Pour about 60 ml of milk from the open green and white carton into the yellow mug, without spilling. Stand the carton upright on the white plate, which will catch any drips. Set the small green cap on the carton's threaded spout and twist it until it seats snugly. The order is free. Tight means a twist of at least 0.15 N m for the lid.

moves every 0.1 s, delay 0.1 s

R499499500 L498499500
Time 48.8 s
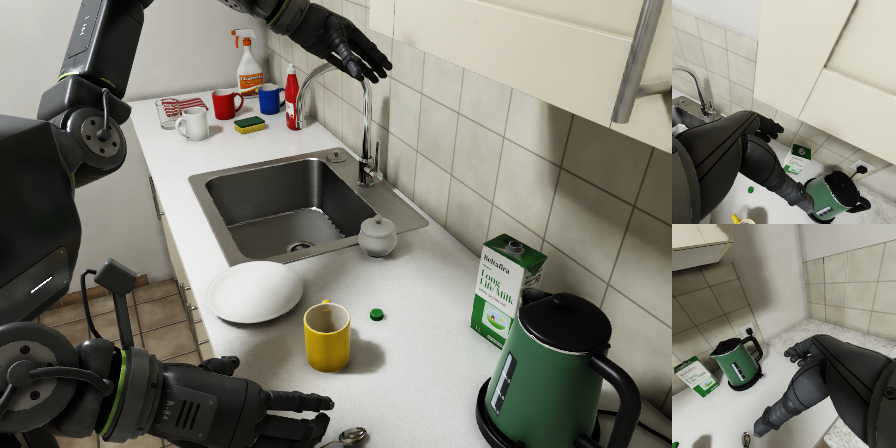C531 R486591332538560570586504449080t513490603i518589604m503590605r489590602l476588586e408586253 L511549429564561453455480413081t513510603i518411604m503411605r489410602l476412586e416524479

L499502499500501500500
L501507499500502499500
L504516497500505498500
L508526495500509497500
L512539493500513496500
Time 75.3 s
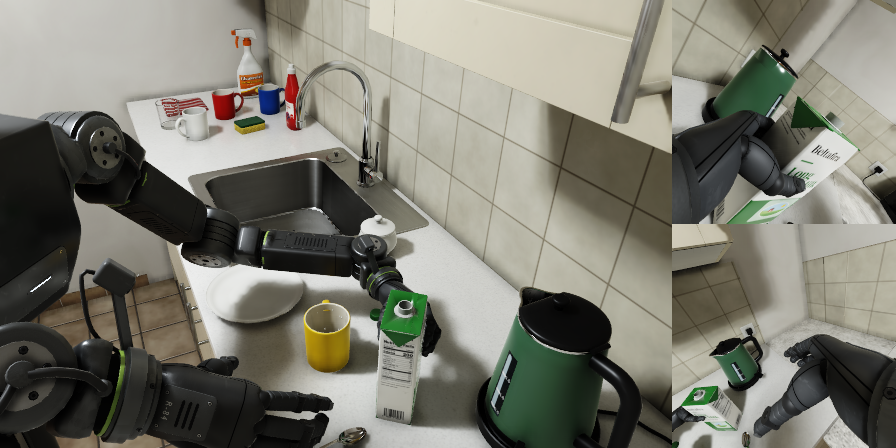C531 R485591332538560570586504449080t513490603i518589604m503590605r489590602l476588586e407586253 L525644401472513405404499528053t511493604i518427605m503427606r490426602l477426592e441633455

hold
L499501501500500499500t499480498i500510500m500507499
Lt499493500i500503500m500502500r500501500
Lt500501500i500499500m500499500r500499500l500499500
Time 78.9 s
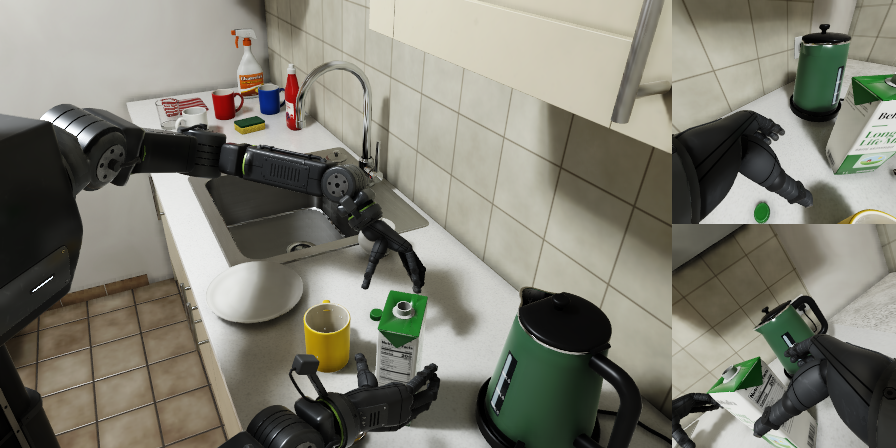C531 R519636379525524594597500474080t513490603i518589604m503590605r489590602l476588586e425625299 L523646436493584447400492501079t513506604i517415605m504415605r490415602l477416588e432600487

R498499499 L492504514522495498500e501483506
L493504514522495498500
L494505514522494499500
L495505514522494499500
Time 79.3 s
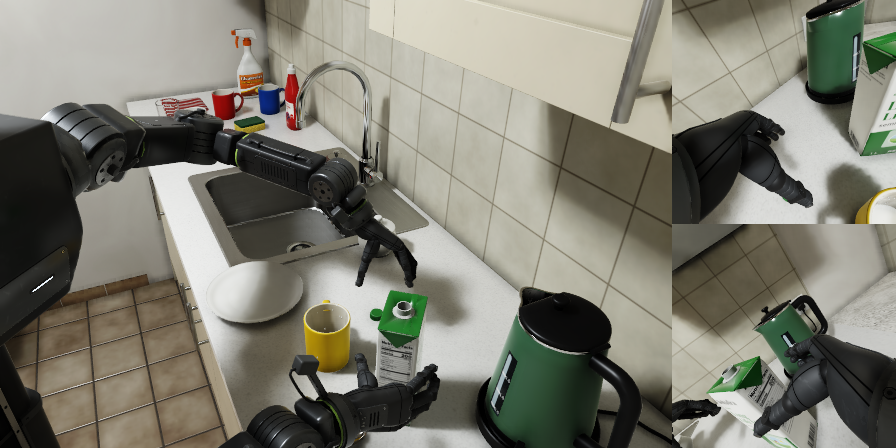C531 R519636379525524594597500474080t513490603i518589604m503590605r489590602l476588586e425625299 L521648442497595470400495493079t513506604i517415605m504415605r490415602l477416588e432596489

L495509513521494498500
L495513512519495498500
L496519509515497498500
L497523506510498499500
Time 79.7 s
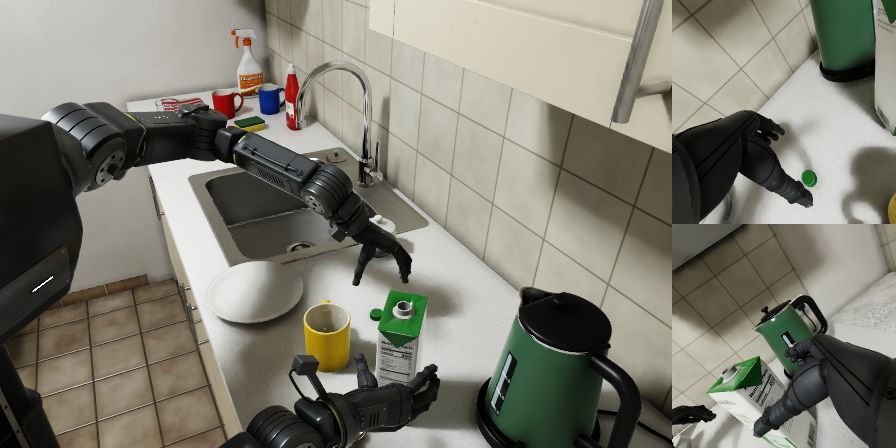C531 R519636379525524594597500474080t513490603i518589604m503590605r489590602l476588586e425625299 L519652447500600493401499485079t513506604i517415605m504415605r490415602l477416588e434595489

L498523503506499500500
L498519501e504509495
L498512500
hold
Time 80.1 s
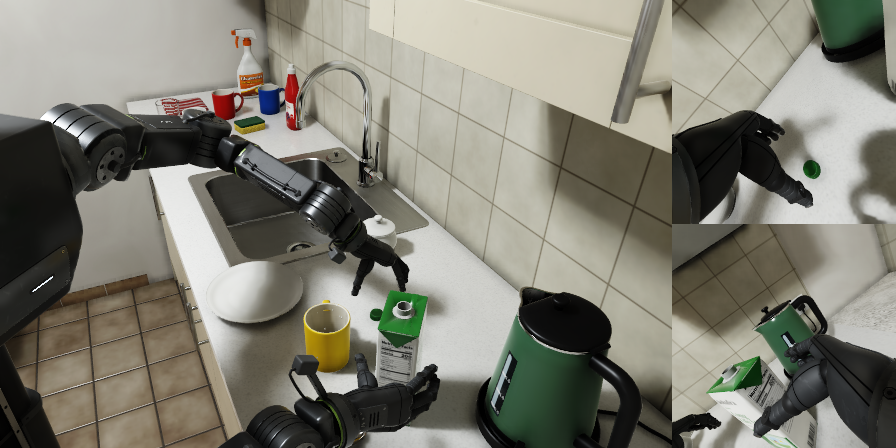C531 R519636379525524594597500474080t513490603i518589604m503590605r489590602l476588586e425625299 L519659448500600500401500484079t513506604i517415605m504415605r490415602l477416588e435598487

hold
hold
hold
hold
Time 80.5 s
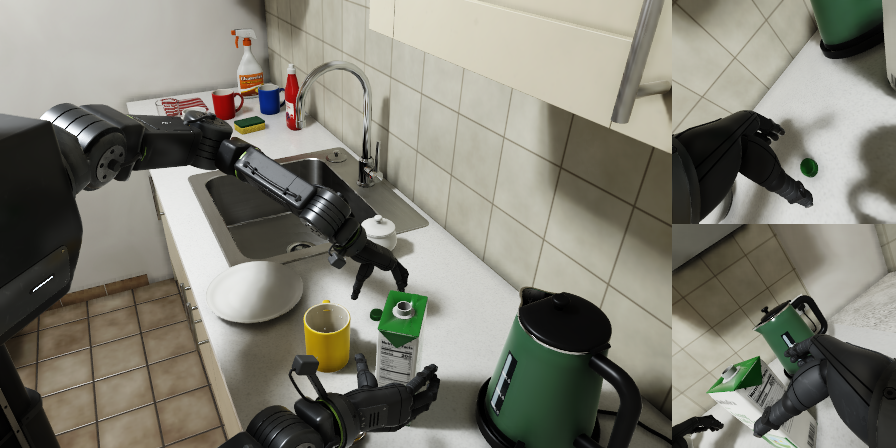C531 R519636379525524594597500474080t513490603i518589604m503590605r489590602l476588586e425625299 L519660448500600500401500484079t513506604i517415605m504415605r490415602l477416588e435598487

hold
R498498499
hold
hold
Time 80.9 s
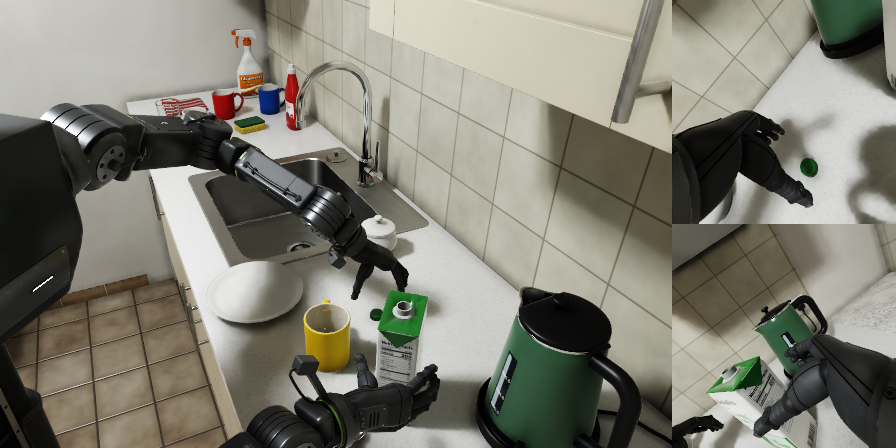C531 R519636379525524594597500474080t513490603i518589604m503590605r489590602l476588586e425625299 L519660448500600500401500484079t513506604i517415605m504415605r490415602l477416588e435598487

R498499499
hold
hold
R499501502 L499503499t500494500i500505500m500506500r500505500l500504502
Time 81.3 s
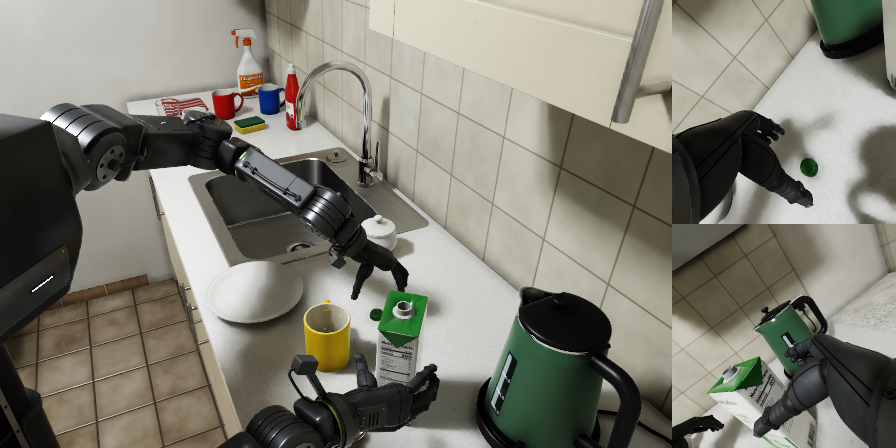C531 R519635378525524594597500474080t513490603i518589604m503590605r489590602l476588586e425625299 L519660448500600500401500484079t513506604i517415605m504415605r490415602l477416588e435598487

R500502506 L498509499t500488500i500511500m500511500r500511500l500509504
R502506512 L498518498t500488500i500511500m500512500r500512500l500510503
R503508517500501500500 L498524498t500490500i500510500m500512500r500512500l500511502
R504511522 L498525498t500498500i501500500m500501500r500506500l500504500
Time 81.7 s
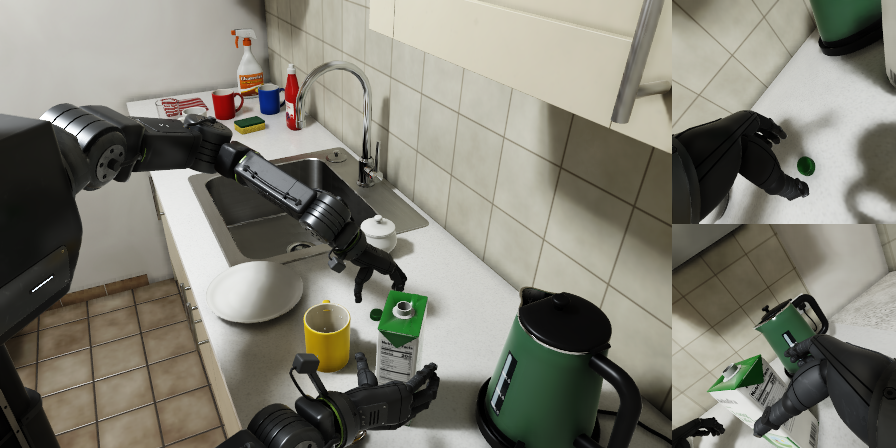C531 R519636380525524594597500474080t513490603i518589604m503590605r489590602l476588586e425625301 L519663448500600500401500484058t513496605i517425606m504425605r490424602l477424591e435600486

R504513525500502500500 L499522499t500491500i500504500m500502500r500505500l500504500
R504513525e505502530 L498516499500499500500t500496500m500503500
R504512523e506500527 L499510499i500503500m500505500l500502500
R503509517499501500500e506498520 Lm500501500
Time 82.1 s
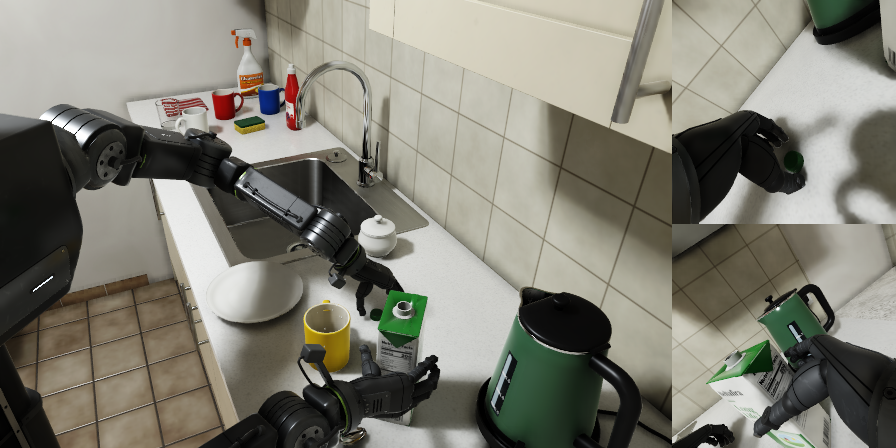C531 R521641388526524593596500473080t513490603i518589604m503590605r489590602l476588586e426627310 L519671448500600500401500484046t513488605i517430606m504430605r490432602l477431592e434606484

R502506512e504499515 Lt500490498i500505499m500502499
Re502499509 L498499499t499500500i500502500m500501500
Lt500502500
R498499500
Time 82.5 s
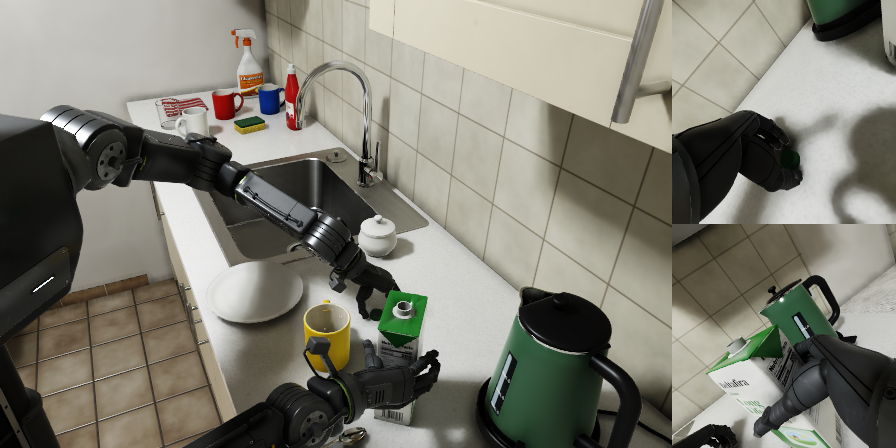C531 R523643393527525593596500472080t513490603i518589604m503590605r489590602l476588586e428627316 L519672448500600500401500483039t513485604i517434605m504433605r490432602l477431592e434608483

Lt500502500
hold
hold
Rt500505501i500495501m500494500r500495500l500496502 Lt500494500i500506500m500506500r500506500l500506500
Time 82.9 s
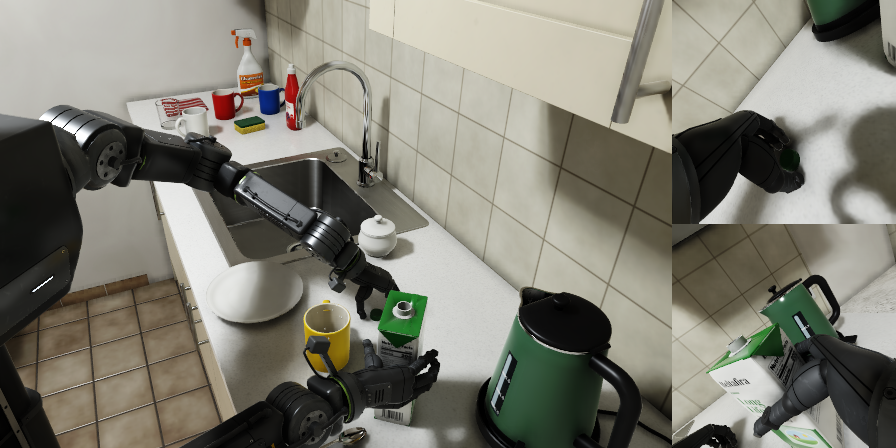C531 R522643393527525593596500472080t513490603i518589604m503590605r489590602l476588586e427627316 L519672448500600500401500483042t513488604i518433606m504433605r490432602l477431592e434608483

Rt500511501i500489501m500489500r500489500l500492504 Lt500489500i500512500m500511500r500511500l500512500
Rt500511501i500487501m500488500r500488500l500492504 Lt500488500i500513500m500512500r500512500l500512500
Rt500512500i500489500m500488500r500488500l500494503 Lt500490500i500507500m500505500l500505500
Rt500511500i500490500m500488500r500489500l501492502 Lt500501500i500504500r500506500l500505500
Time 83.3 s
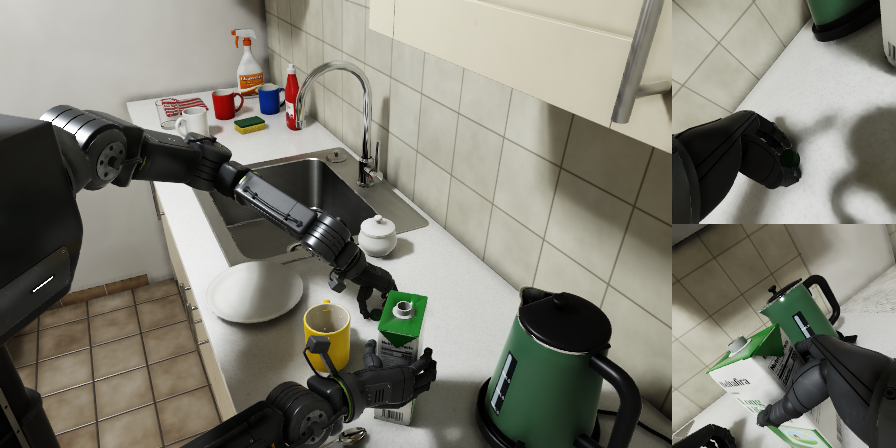C531 R522643394527525593596500472067t513499605i518578606m503580605r490580602l476581589e427627316 L519672448500600500401500483024t513479605i518443606m504443606r490442602l477442592e434608483

Rt500505500i500499500m500499500r500494500 Lt501494498i500505498m500502499r500505500l500505500
Rt500510500i500496500m500499500r500499500l500495501 Lt501487496i500508497m500504498
Rt501518499i500493500m500499499r500499500 Lt502484495i500508497m500504498
Rt501519499i500492500m500497500 L499497499t501488497i499506498m500503499
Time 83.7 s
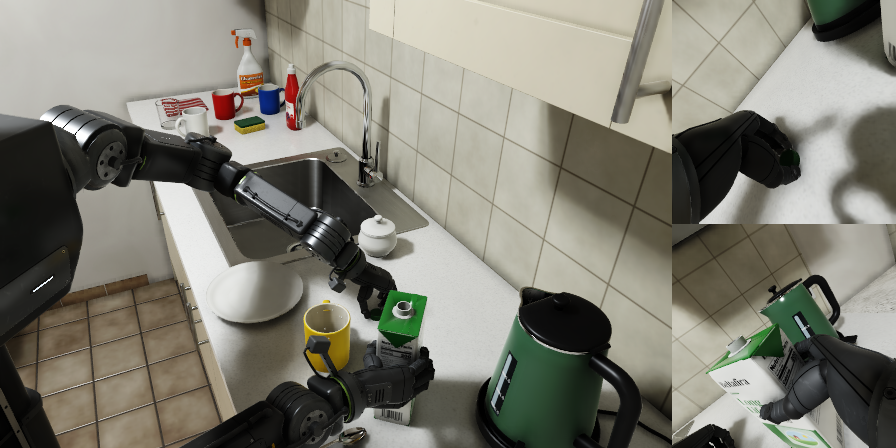C531 R523643394527525593596500472057t513504605i518573606m503574605r489573602l477573591e427627316 L519672448500600500401500483021t513478604i518445605m504444605r490449602l477448592e434608483

Rt500519498i500490499m500494499r500498500l500498500 L499493499i499508498m500505499r500502500l500501500
Rt500519498i500489499 L499485500
Rr500497500 L499475500
Rl500498500 L499463501500501500500
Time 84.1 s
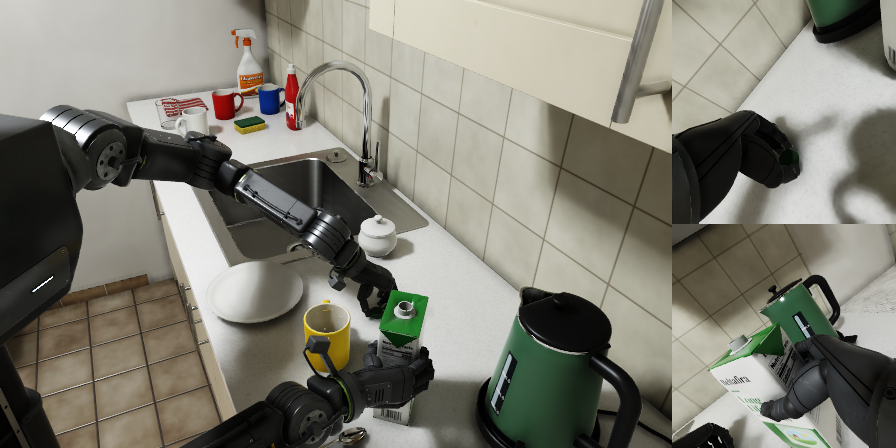C531 R522643394527525593596500472054t513506605i518573605m503573605r489573602l477572591e427627316 L519670448500600500401500483021t513477604i518445605m503444605r490451602l477449592e434605484

Rt499519498 L500453501
L501444502
L503437502501501501500t501486496i500509498
Rm500495500l501498500 L503433500501502501500t501485495i500510497m500505498
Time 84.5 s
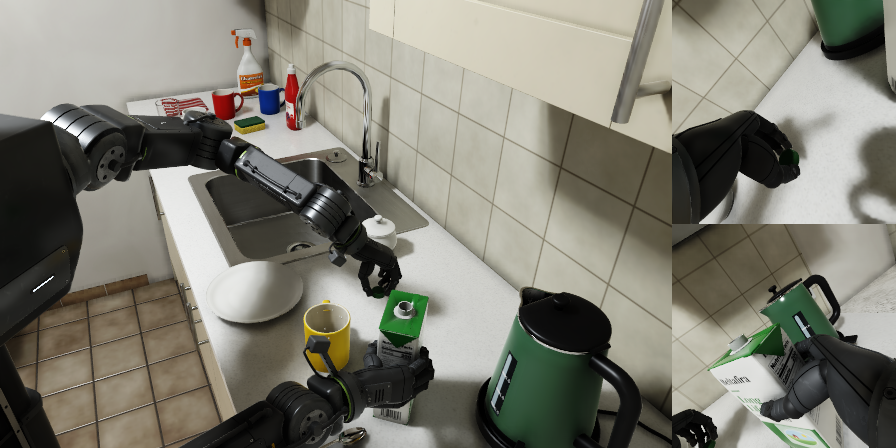C531 R522643394527525593596500472054t513506605i518572605m503573605r489573602l477571591e427627316 L519657449500600500401500484021t513478604i518445605m503444605r490451602l477449592e435596488

L504432497501502502500t501483495i499511497m501506498
L504434491501502502500
L504437484502501502500
L505442473502501503500
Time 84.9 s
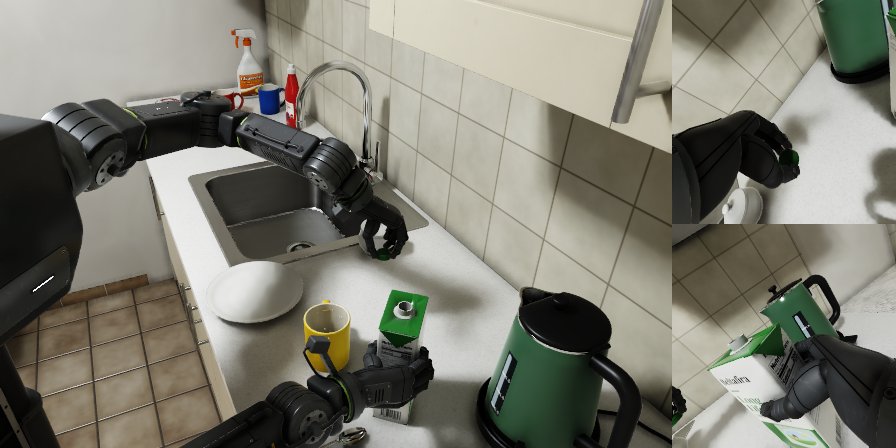C531 R522643394527525593596500472054t513506605i518572605m503572605r489572602l477571591e427627316 L521632448498600501401498486020t513477604i517445606m504444605r490451602l477449592e439585490

L506448464502500503500e535422487
L508458456502498503500e539411475
L510470448501496503500
Rt498519498 L513483442501494502500
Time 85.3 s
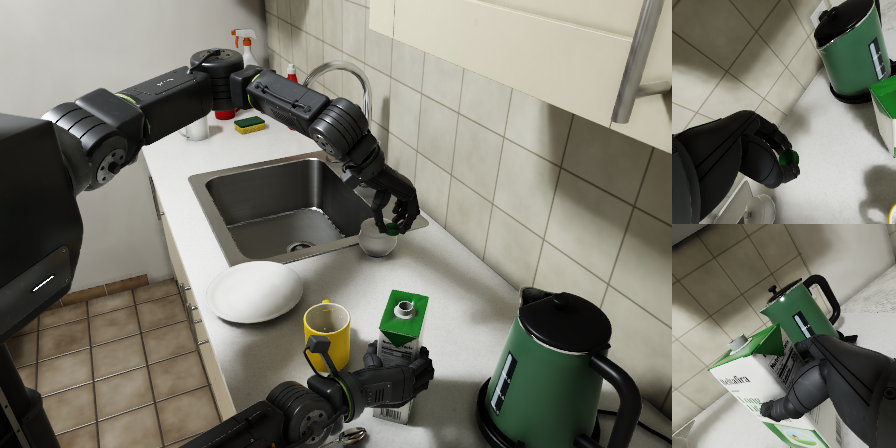C531 R522643394527525593596500472054t514506605i518572605m503572605r489572602l477571591e427627316 L524615436495600504401496485020t513477604i517445606m504444605r490451602l477449592e451558483

L516494438500491501500
L514502438500488500500
L509505440499485498500
L499503445499482496500
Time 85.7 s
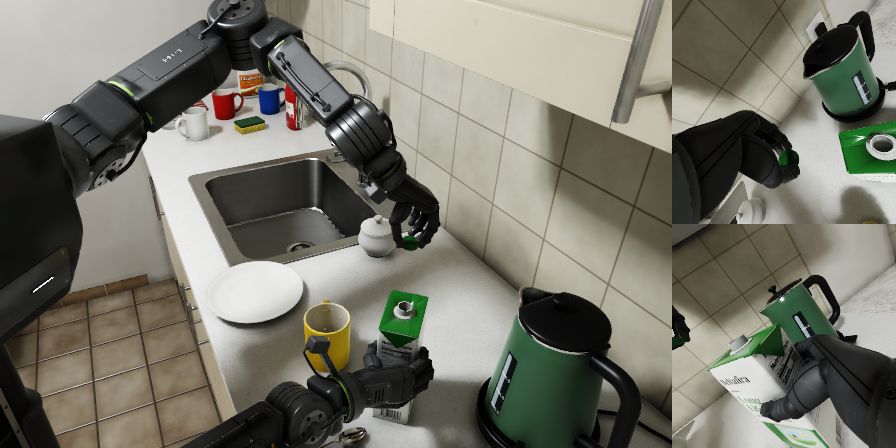C531 R522643394527525593596500472054t513506605i518572605m503572605r489572602l477571591e427627316 L529613419493600504403494476020t513477604i517445606m504444606r490451602l477449592e463543467

L487499451498480494500
L480498461498481494500
L479501472498483495500
L483508482498486497500
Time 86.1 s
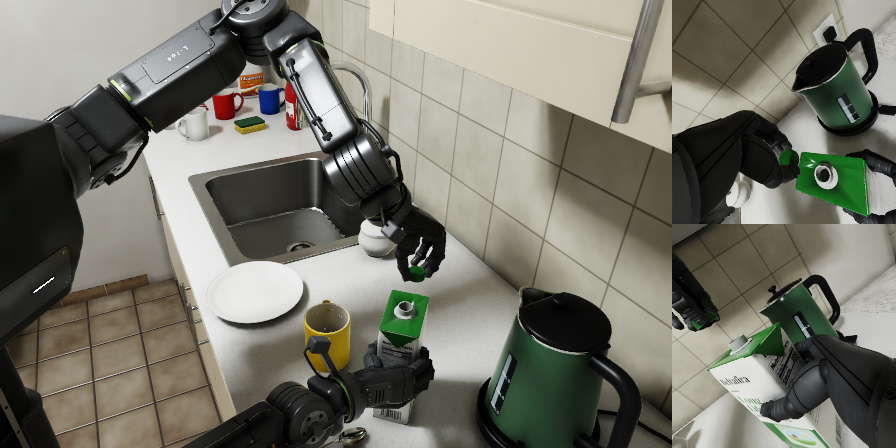C531 R522643393527525593596500472054t513506605i518572605m503572605r489572602l477571591e427627316 L526614400498600501412499453020t513477604i517445606m504444606r490451602l477449592e473536448

L490514491499489498500
Rt497519498r501498500 L495516496500492499500
L498513498500494500500
L499508499500495500500
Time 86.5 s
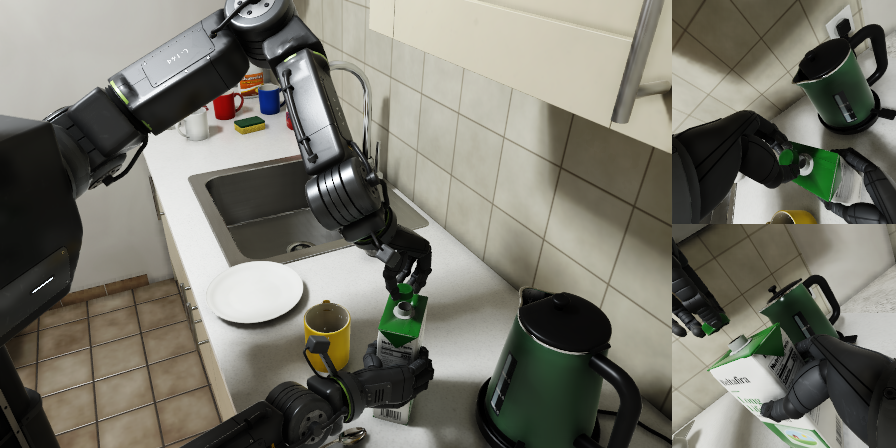C531 R523643394527525593596500472054t513506605i518572605m503572605r490572602l477571591e427627316 L524618397500600500418500442020t513477604i517445606m504444606r490451602l477449592e475537443

hold
hold
hold
L499501499
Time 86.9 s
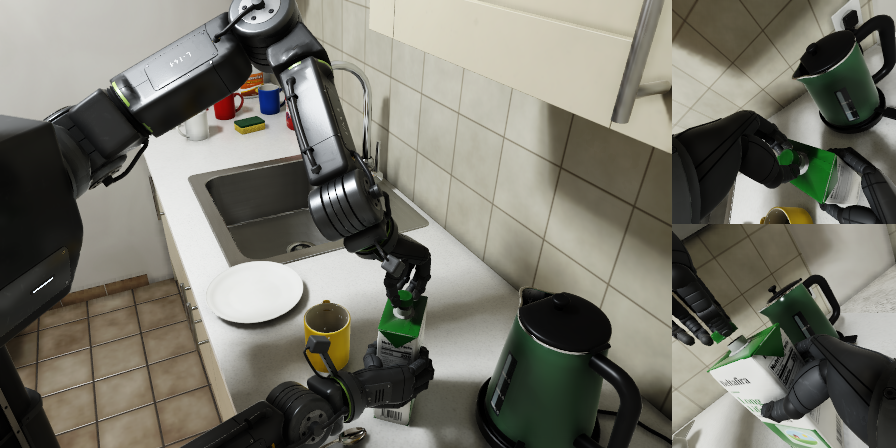C531 R522643394527525593596500472054t512506605i518572605m503572605r490572602l477571591e427627316 L524620397500600500420500440020t513477604i517445606m504444606r490451602l477449592e476538442

L500503498
L500506498
L499507498
L499507499
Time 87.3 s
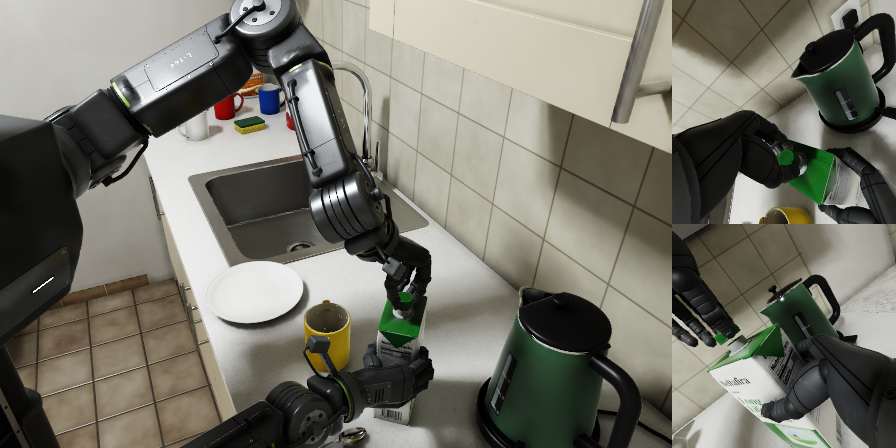C531 R522643394527525593596500472054t512506605i518572605m503572605r490572602l477571591e427627316 L524621396500600500420500440020t513477604i517445606m504444606r490451602l477449592e477539441

L498507499500502500500
L498505500500513500500
L498502500500526500500
L498501500500540500500
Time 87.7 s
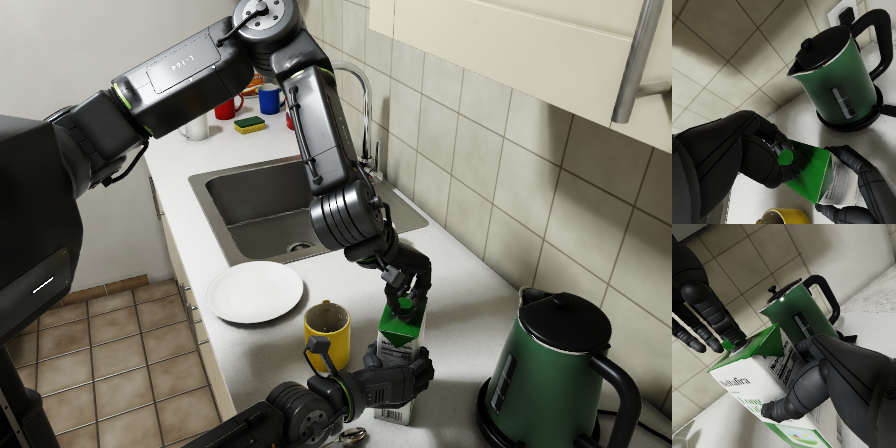C531 R522643393527525593596500472054t512506605i518572605m503572605r490572602l477571591e427627316 L524623396500600500416500446020t513477604i517445606m504444605r490451602l477449592e476539443

L498501500500550500500
Rt499519498r500498500 L498501500500555500500
L498501500500558500500
L497501500500558500500e483503531
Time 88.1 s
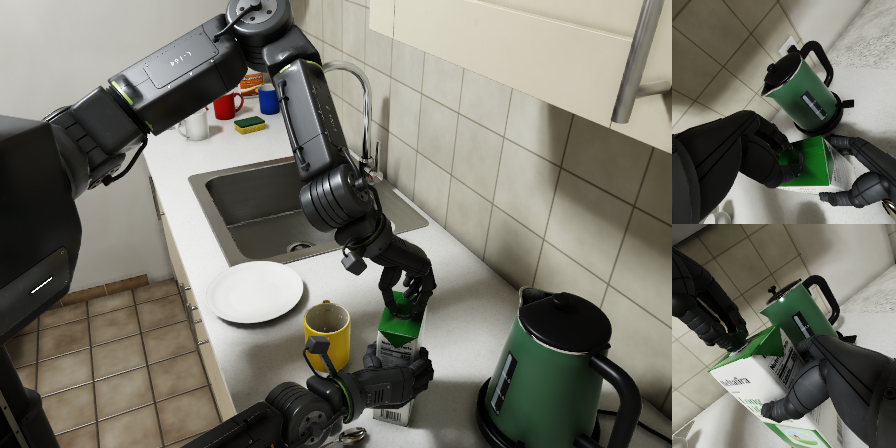C531 R522643393527525593596500472054t512506605i518572605m503572605r490572602l477571591e427627316 L524623396500600500400500499020t514477604i517446606m504444605r490451602l477449592e471541457

L497501501500557500500
L497501501499552500500
L500500501499545500500t499483495i500510497m500506498e496499504
L501500500499541499500
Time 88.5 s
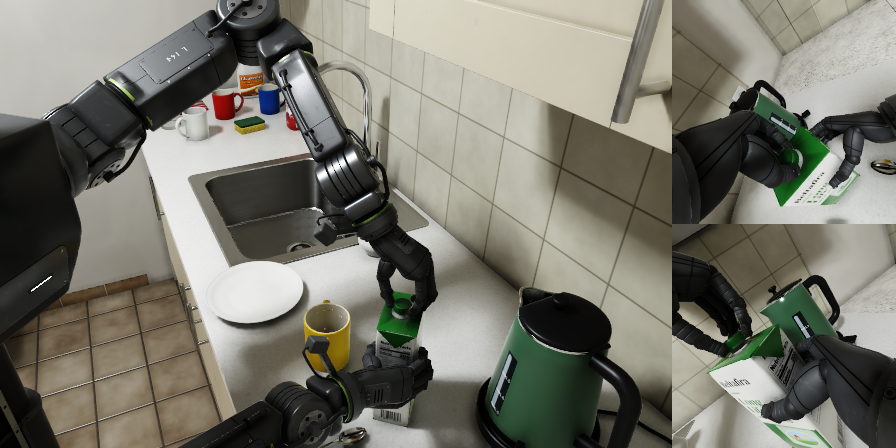C531 R522643393527525593596500472054t512505604i518571605m503572605r490572602l477571591e427627316 L523624396499600501415499553020t514477604i517445606m504444605r490451602l477449592e467540461

L501501501500544499500
L499500502500549500500
L499500503499554500500e511540505
L499500502498557500500e517523488
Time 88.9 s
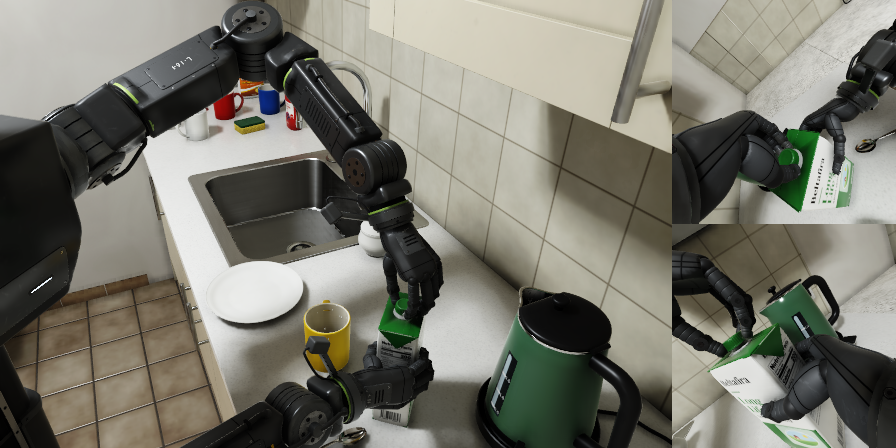C531 R522643393527525593596500472054t513505604i518572605m503572605r490572602l477571591e427627316 L523624396500600502452498588020t513477604i518446606m503445605r490451602l477449592e467550467

L499500500498558500500
L499500499499558501500e526508465
L499500499499558501500e528498453
R499500500 L499500500499558501500e527489443
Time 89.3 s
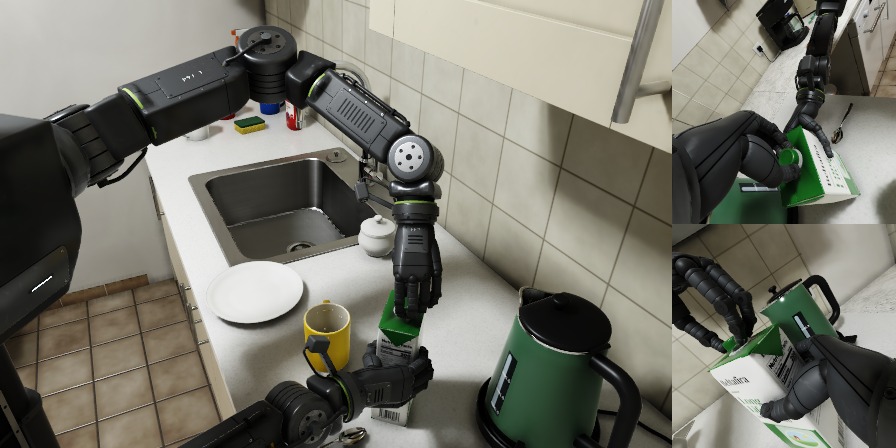C531 R522643393527525593596500472054t513505604i518572605m503572605r490572602l477570591e427627316 L523623397500600501523499597020t513477604i518445606m503444605r490451602l477449592e475556458

L500500500499553500500e524488441
L500500499500544500500e518491447
L499500499500528499500
hold
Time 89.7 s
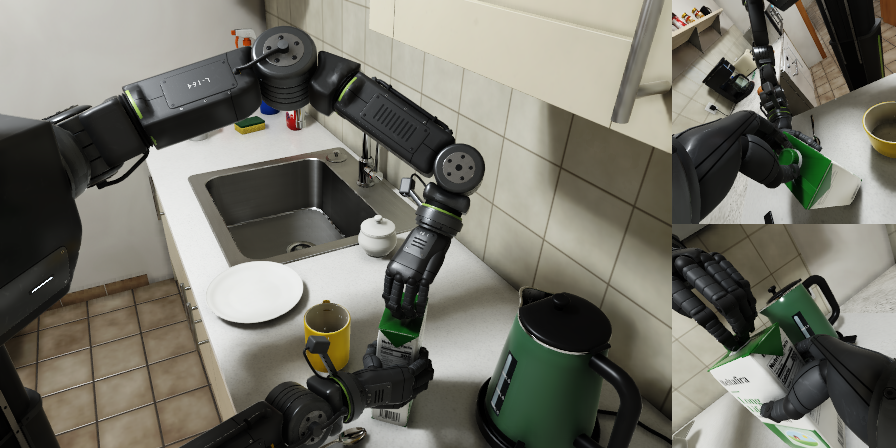C531 R522643393527525593596500472054t513505604i518572605m503572605r490572602l477570591e427627316 L523624397500600500573500569020t513477604i518445606m503444605r490451602l477449592e482552442

hold
hold
hold
L499500498
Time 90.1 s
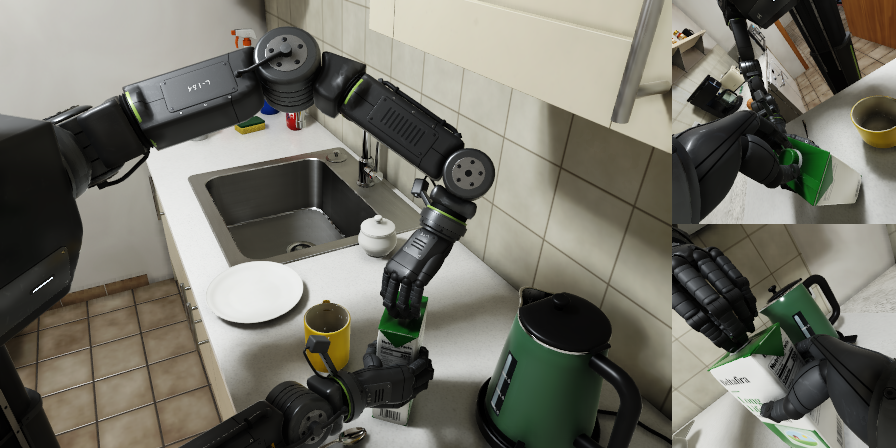C531 R522643394527525593596500472054t513505604i518572605m503572605r490572602l477570591e427627316 L523624398501600499578500563020t513477604i518445606m503444605r490451602l477449592e482552441

Lt499491498i500506499m500503499
Lt500499500i500501500m500501500
Lt500501500i500499500m500499500r500499500l500499500
Lt500501500i500498500m500498500r500498500l500498500
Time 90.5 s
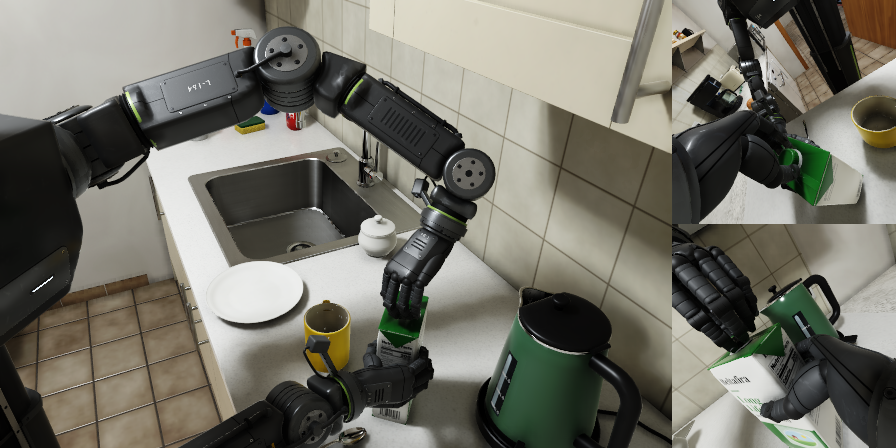C531 R522643394527525593596500472054t513505604i518572605m503572605r490572602l477570591e427627316 L523624397501600500578500563022t513479605i518445606m503444605r490451602l477449592e482552441

Lt500502500i500498500m500497500r500497500l500497500
Lt500502500i500497500m500497500r500496500l500497500
Lt500505500i500493500m500495500r500491500l500491500
Lt500504500i500495500r500491500l500490500
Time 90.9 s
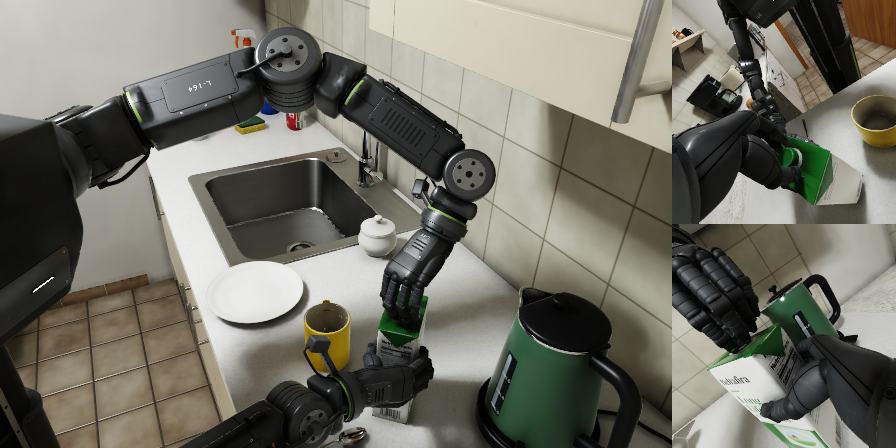C531 R522643394527525593596500472054t513505604i518572605m503572605r490572602l477570591e427627316 L524624397501600500578500563027t513481604i518442606m503441605r490447602l477446592e482552440

Lr500491500l500491500
hold
hold
hold
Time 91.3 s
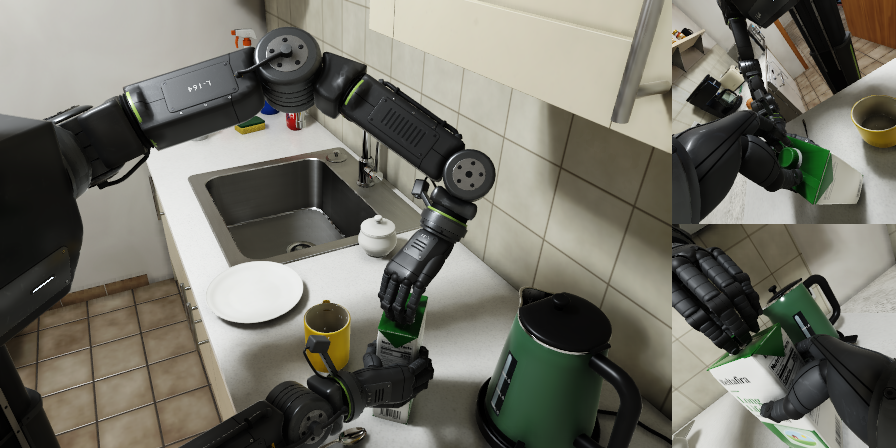C531 R522643394527525593596500472054t513505604i518572605m503572605r490572602l477571591e427627316 L523624397501600500578500563034t513484604i518437606m503437605r490438602l477436592e482552440

L498499499500494500500
Rt498520498i499491500m501496499r499498500 L498499499500481500500e495501517
L497499499500465500500
L497499499500452500500e483499542
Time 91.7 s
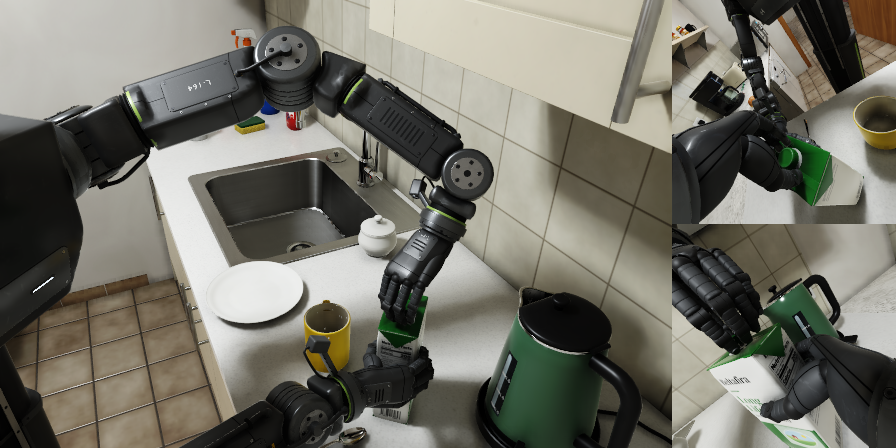C531 R522643394527525593596500472054t513505604i518572605m503572605r490572602l477571591e427627316 L523624397501600500573500568035t513484604i518437606m503437605r490437602l477435592e481552442

L497499499500444500500
L498499499499440500500
L498498498499439500500e475487534
L498498497499439499500e477480523
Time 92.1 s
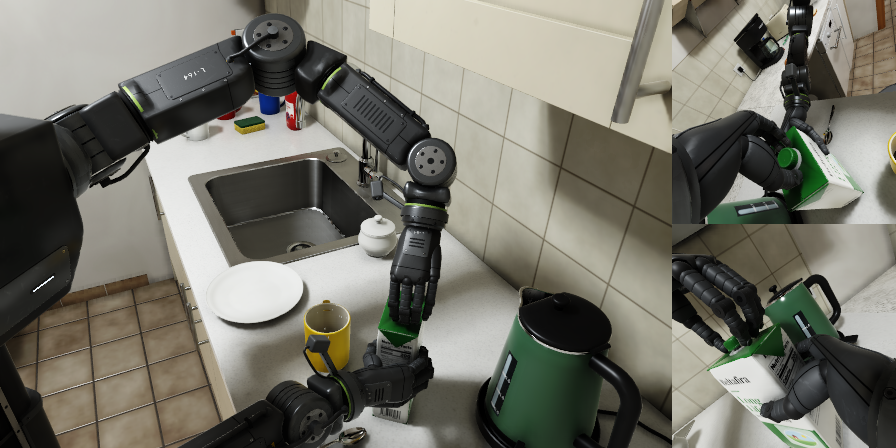C531 R522643394527525593596500472054t513505604i517572605m504572605r489572602l477571591e427627316 L523624397500600501522499598035t513484604i518437606m503437605r490437602l477435592e474550456

L498498495499439499500e483465501
L497499494498439499500
L499498497498443500500
L500496500498460500500
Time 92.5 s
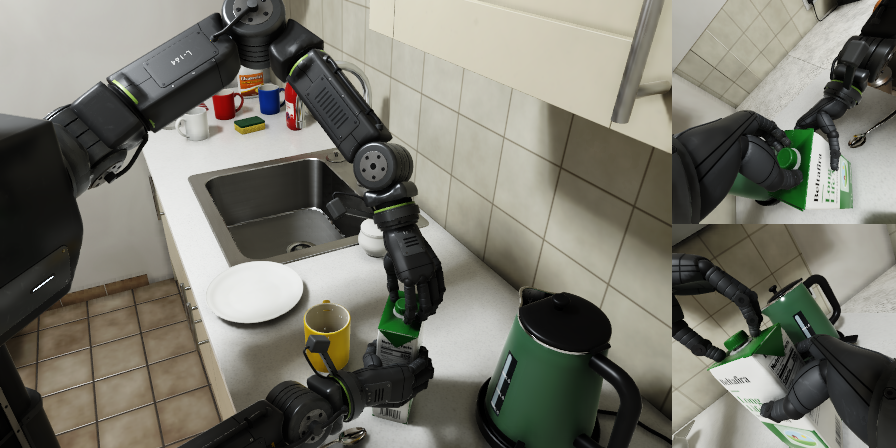C531 R522643394527525593596500472054t513505604i517572605m504572605r489572602l477571591e427627316 L523625396500600501445499583035t513484604i518437606m503437605r490437602l477435592e468532452

L501496502
hold
hold
hold
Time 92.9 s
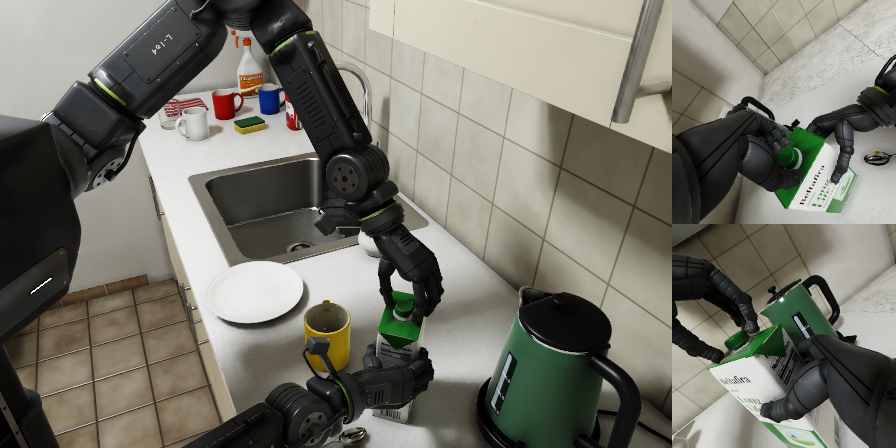C531 R522643394527524593596500472054t513505604i517572605m504572605r489572602l477571591e427627316 L523624396500600499425500566035t513484604i518437606m503437605r490437602l477435592e467525443

Rt497520498m500496500r501498499
hold
hold
hold
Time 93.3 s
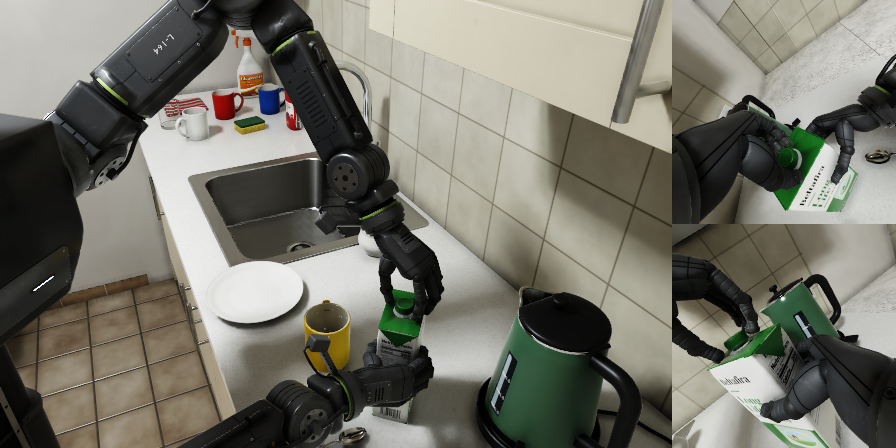C531 R522643394527525593596500472054t513505604i517572605m504572605r490572602l478571591e427627316 L523624397500600499425500566035t513484604i518437606m503437605r490437602l477435592e467525443

Lt500496500i500505499m500503500r500503500l500502500
Lt500491500i500507499m500509500r500509500l500508500
Lt500489500m500511500r500511500l500511500
Lt500495500i500505500m500506500r500506500l500505500
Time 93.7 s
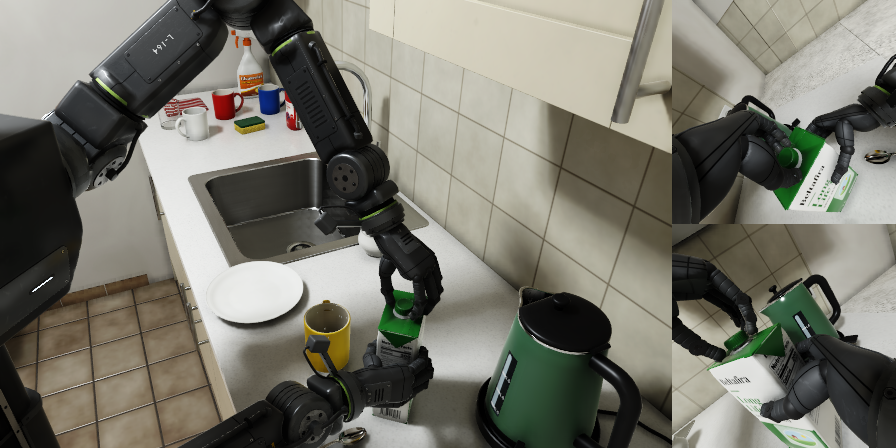C531 R522643394527525593596500472054t513505604i517572605m504572605r490572602l478571591e427627316 L523624397500600499425500566024t513479605i518442605m503442606r490442603l477440592e467525443

Lt500499499i499500500m500501499r500505500l500505500
Lt501485495i499506498m501504497
Lt503471488i499513495m501508496
Lt504464482i499519493m501512495
